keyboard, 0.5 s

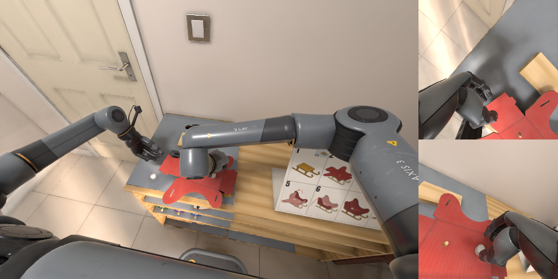R 17 540 303, 0 100 1, 64 -1 77, 30, tips 16 24 124, 26 70 124, 6 70 124, -13 42 60. L -209 551 381, 84 46 -29, 44 -89 -15, 29, tips 17 -23 123, 26 -69 124, 6 -70 125, -13 -40 67. Base. Head 10 50. Camera 648, 0 77 64, 100 0 0

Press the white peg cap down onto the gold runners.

R> d8 f22 w9 x1 ring 0 -2 5
